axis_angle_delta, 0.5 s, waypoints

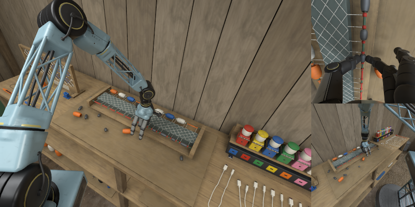R 617 -310 78, 3 -1 -100, -87 49 -4, 10, tips 0 -18 174, 30 95 176, 0 15 177, -30 96 176. Base. Camera -111 -324 878, 76 -4 -65, 1 -100 7

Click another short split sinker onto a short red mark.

position: -0.1 0.5 2.0; rotation: 0.00 0.04 1.00 2.0; gripper: 1.5; thumb: 0.0 -0.2 0.0; index: 0.0 0.0 0.0; middle: 0.0 0.2 0.0; ring: 0.0 0.0 0.0
